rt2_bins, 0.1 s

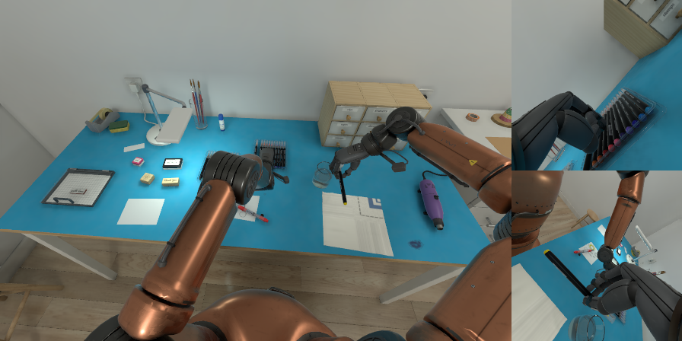R 504 -220 940, 0 -1 -100, 3 100 -1, 6, tips 12 28 105, 19 46 105, 5 47 105, -8 36 46. L 709 -3 783, 58 -3 -81, -81 2 -58, 0, tips 19 -38 69, 14 -40 105, 5 -36 63, -8 -34 56. Camera 58 6 1459, 65 5 -76, 8 -100 0

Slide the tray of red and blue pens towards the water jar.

0 128 128 128 128 128 128 255 128 128 128 128 128 128 128 128 128 128 128 128 130 128 128 129 128 128 255 128 128 128 128 128 128 128 128 128 128 128 127
